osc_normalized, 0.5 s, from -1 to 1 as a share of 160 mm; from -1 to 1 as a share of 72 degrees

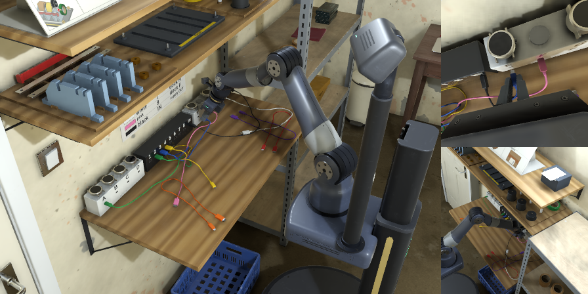R 668 -180 969, 46 0 -89, -2 -100 -1, 12. Base. Camera -216 1256 2085, 39 -69 -60, -88 -48 -1

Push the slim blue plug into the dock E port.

[0.065, -0.001, 0.008, -0.002, -0.005, -0.003, 1.00, 0.000, 0.000, 0.000]
